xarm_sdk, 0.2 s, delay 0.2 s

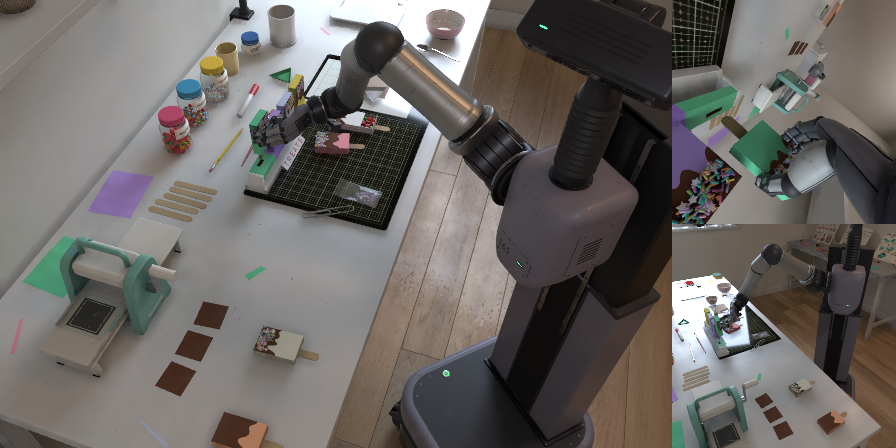R 379 -565 168, 68 -69 -26, 70 71 -5, 51, tips 15 8 104, 18 71 105, 3 71 105, -11 71 102. Base. Camera 712 510 1122, -28 -59 -75, -90 43 -1
arm.set_servo_cartesian([379.0, -565.3, 167.5, -170.0, 74.9, 145.2])
arm.set_gripper_position(534)
arm.move_thumb(15.3, 7.9, 103.7)
arm.move_index(17.6, 71.4, 105.0)
arm.move_middle(2.9, 70.7, 105.0)
arm.move_ring(-10.8, 70.5, 102.5)
base.move(0.0, 0.0, 0.0)

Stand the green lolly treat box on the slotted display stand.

arm.set_servo_cartesian([379.4, -565.0, 163.0, -170.1, 75.0, 145.0])
arm.set_gripper_position(378)
arm.move_thumb(14.9, 25.1, 101.4)
arm.move_index(17.6, 64.1, 104.1)
arm.move_middle(3.3, 64.1, 104.5)
arm.move_ring(-10.7, 68.5, 102.3)
base.move(0.1, -0.1, 0.0)
